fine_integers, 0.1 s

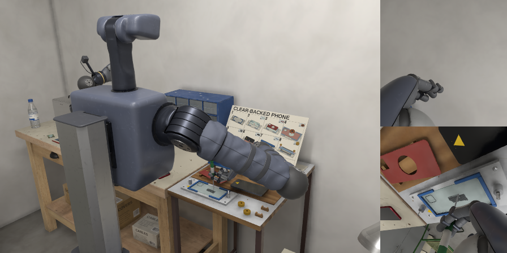R 421 -61 127, -33 94 5, -2 4 -100, 50, tips 16 13 124, 25 76 125, 4 78 125, -10 43 56, -22 41 51. L 433 405 526, 71 -68 17, -67 -73 -14, 96, tips 15 12 123, 21 -106 124, 4 -106 125, -13 -107 122, -28 -104 102. Base. Camera -552 -718 701, 74 59 -32, 61 -79 -4
42115,-6099,12674,-15094,-2548,2716,4984,1557,1252,12437,2541,7646,12529,399,7827,12485,-990,4324,5579,-2176,4149,5133,43292,40511,52639,15851,-7739,19979,9600,1502,1196,12309,2112,-10563,12424,398,-10617,12530,-1257,-10691,12154,-2815,-10436,10223,0,0,0

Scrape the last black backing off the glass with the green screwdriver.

42041,-3344,12561,-15102,-2537,2732,3522,1602,2423,12322,2353,7418,12510,579,7517,12440,-1001,4351,5556,-2127,4095,5205,43384,40636,52575,15852,-7730,19978,9600,1501,1195,12310,2112,-10562,12425,398,-10616,12531,-1257,-10691,12153,-2816,-10435,10223,1,0,1
